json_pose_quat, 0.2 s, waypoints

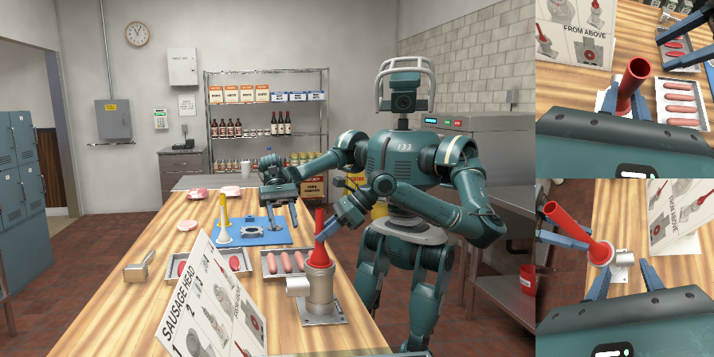R 638 -2 227, 32 63 -71, 88 -47 -1, 51. L 613 109 217, 56 -50 -66, -67 -74 -1, 22. Base. Camera 1290 709 567, -63 -75 -21, -76 65 -3
{"right": {"position": [0.638, -0.002, 0.227], "rotation": [0.202, -0.793, -0.475, -0.323], "gripper": 0.051}, "left": {"position": [0.613, 0.109, 0.217], "rotation": [0.145, 0.851, -0.329, 0.383], "gripper": 0.022}, "base": [0.000, 0.000, 0.000]}

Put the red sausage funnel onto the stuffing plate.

{"left": {"position": [0.613, 0.109, 0.216], "gripper": 0.012}}
